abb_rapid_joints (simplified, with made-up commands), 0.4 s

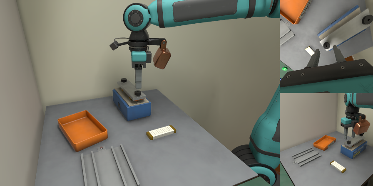R joints 3 -13 111 0 81 166, 524 -26 151, 0 0 -100, 18 -98 0, 44. Camera 436 609 402, 12 -90 -42, -99 -13 0
MoveAbsJ [3.2,-12.9,111.1,0.0,81.4,166.2], v10, fine, tool0;
g_MoveTo 44.4;

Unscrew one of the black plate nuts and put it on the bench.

MoveAbsJ [3.3,-12.5,114.6,0.0,77.6,166.1], v100, fine, tool0;
g_MoveTo 41.4;
